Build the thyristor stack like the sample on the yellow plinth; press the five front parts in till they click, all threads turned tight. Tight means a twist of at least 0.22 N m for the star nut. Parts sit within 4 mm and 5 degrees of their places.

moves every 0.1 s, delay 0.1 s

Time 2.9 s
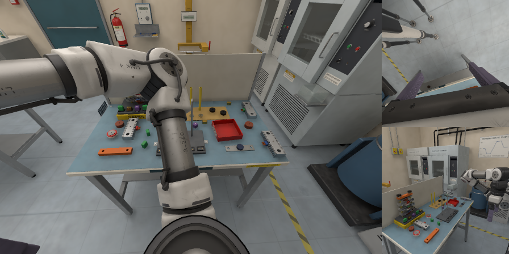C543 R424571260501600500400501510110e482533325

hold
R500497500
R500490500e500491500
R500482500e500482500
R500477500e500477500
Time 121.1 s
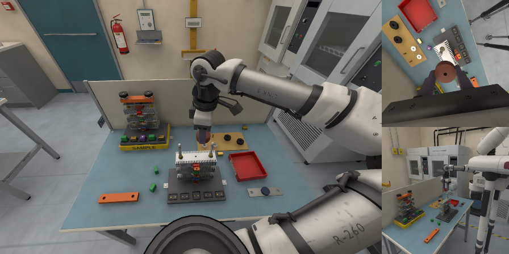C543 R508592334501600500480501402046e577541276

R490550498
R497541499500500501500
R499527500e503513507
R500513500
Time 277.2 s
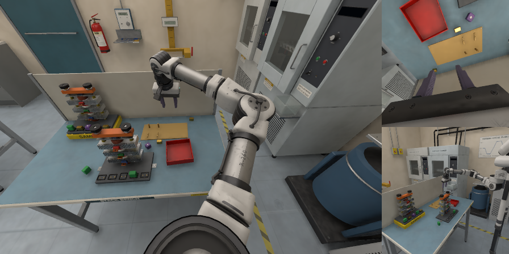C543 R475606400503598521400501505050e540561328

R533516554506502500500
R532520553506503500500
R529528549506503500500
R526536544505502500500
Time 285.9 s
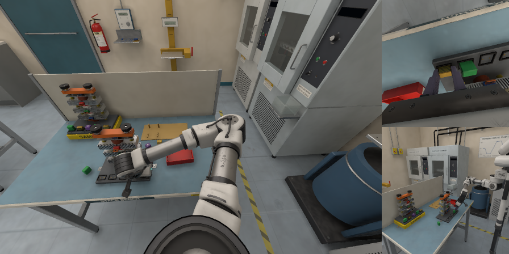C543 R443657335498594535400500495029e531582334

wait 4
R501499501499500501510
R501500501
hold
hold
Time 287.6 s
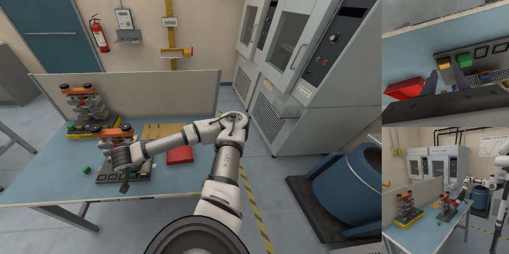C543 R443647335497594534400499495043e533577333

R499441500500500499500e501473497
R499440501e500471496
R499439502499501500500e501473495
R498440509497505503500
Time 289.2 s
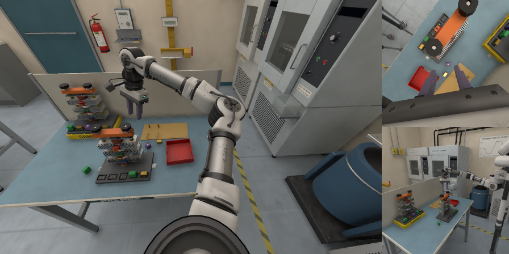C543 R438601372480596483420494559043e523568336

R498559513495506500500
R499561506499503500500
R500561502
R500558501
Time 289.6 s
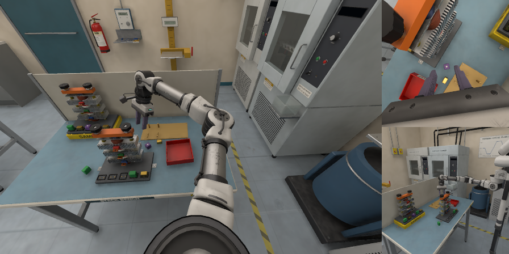C543 R437625379477594474426500568043e520581337

R500552501
R500539501
R500525500
R500511500
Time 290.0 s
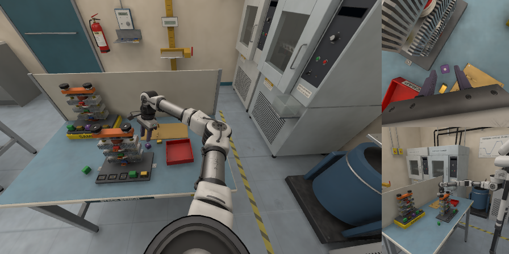C543 R437647379477594475426500568043e521592336

R500503500
hold
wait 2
R501506498500500500503
R502513497
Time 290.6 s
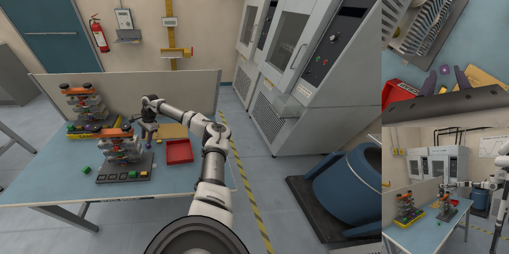C543 R437650379477594475426500568043e521593336

R502519497
R501522499
R500519500e498513498
R500513500
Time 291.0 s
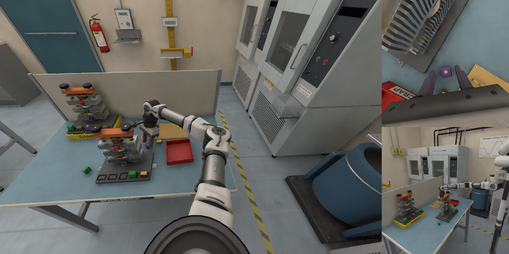C543 R437658378477594475426500568046e521597335

R500506500
hold
hold
R500500500500499500467
hold
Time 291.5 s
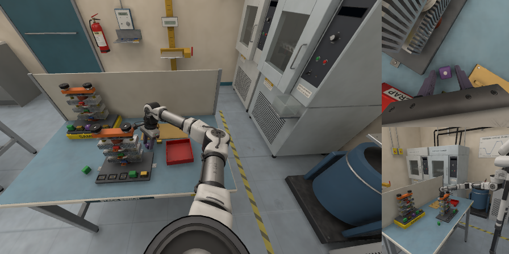C543 R437661378477594475426500568046e521599335

hold
hold
hold
hold
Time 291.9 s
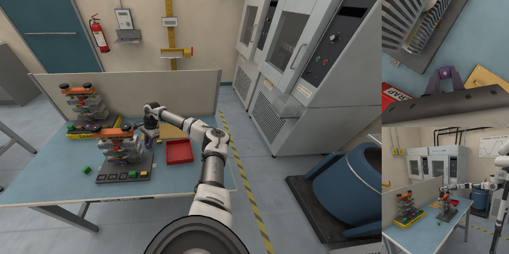C543 R437661377477594475426500567025e521599335

R500498500
R500489500
R500476500
R500460499
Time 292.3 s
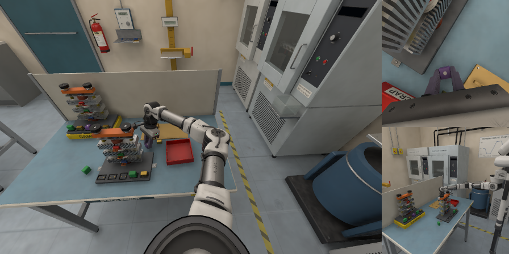C544 R437659377477594475426500567025e521598335

R500447499499500500500
R500439499
R500437498
R500436498
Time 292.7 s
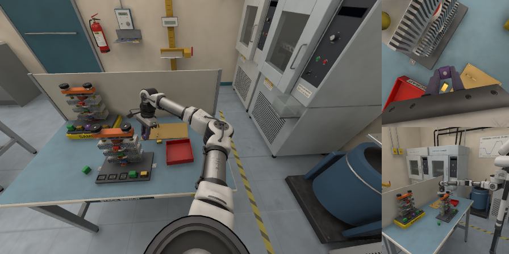C543 R437638378477594474426500567025e522588336

R499436499500501500500
R498437497500504499500
R498439494500508497500
R495445488500516495500
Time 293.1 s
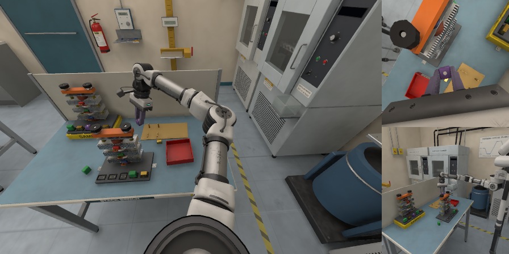C543 R437610377477594475428500569025e520574337

R493454482500524493500
R491469478501531492500
R490483476501535492500
R490494475502538493500
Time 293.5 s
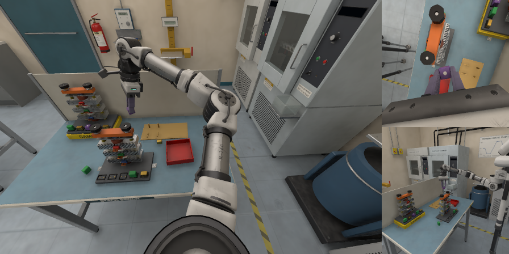C543 R434591371480597484454505589025e520560335

R490498475502538494500
R489500475502538495500
R489500475503538497500e499479493
R490500475504538498500e497490497
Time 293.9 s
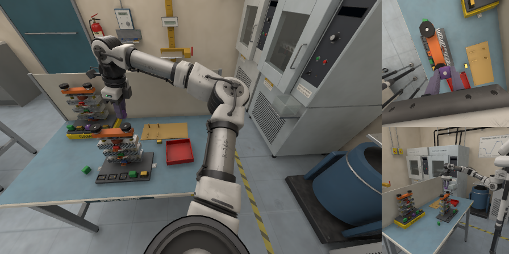C543 R430589360485599498509503600025e522550332

R491499475504539499500e494495500
R490499475504539501500e491500502
R489499475505538502500e489493500
R489501475506537504500e487496501
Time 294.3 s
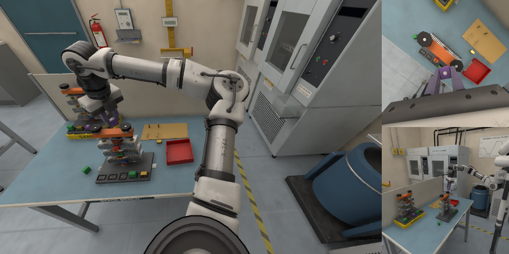C543 R426588350490599513561496579025e520547331

R490504475506537505500e485495501
R491514476506536506500e484498502
R491526479506534506500e482507506
R493542483505527506500e484519510
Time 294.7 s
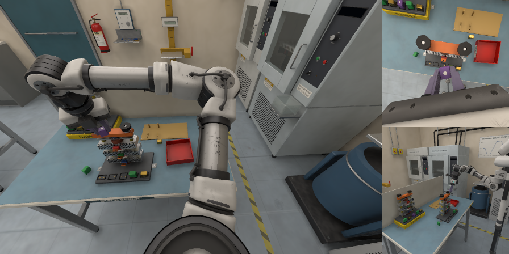C543 R421591339495596527593495536025e514544331

R495554488503518505500e487521509
R497561494501510503500e491525509
R499563498
R500563499500501500500
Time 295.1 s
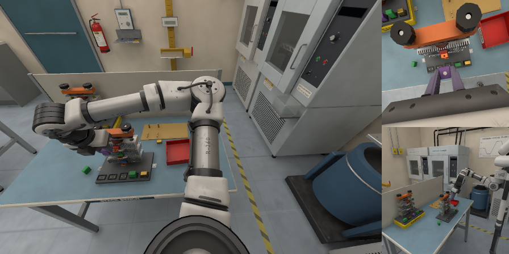C543 R418612334498594534600500507025e508553335

R500562500
R500559500
R500554500500500501500
R500541500
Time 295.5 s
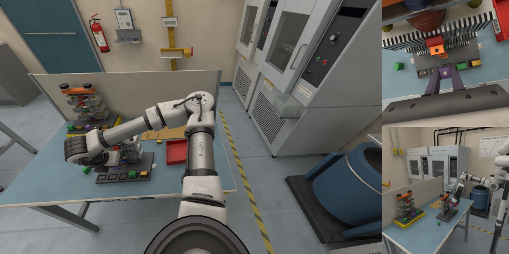C543 R418639333498594534600499506025e505566338

R500526500
R500512500
hold
hold
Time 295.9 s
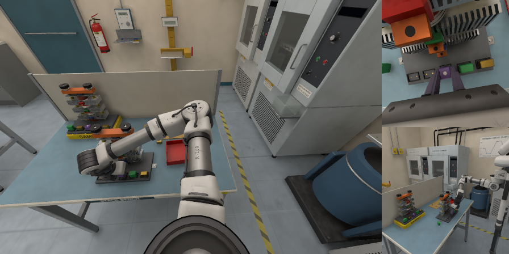C543 R418652333498594534600500506025e504573339

hold
hold
R500503500499501500500
R501507499
R501507499499501499500
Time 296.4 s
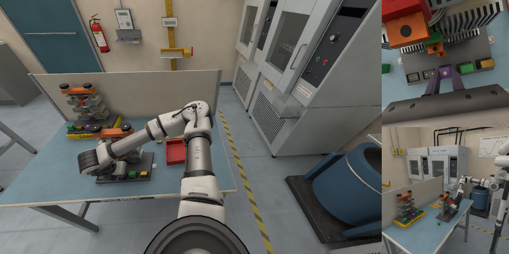C543 R418653333498594534600500505025e504573339

R500506500
R499505500
R500505500
R500506500
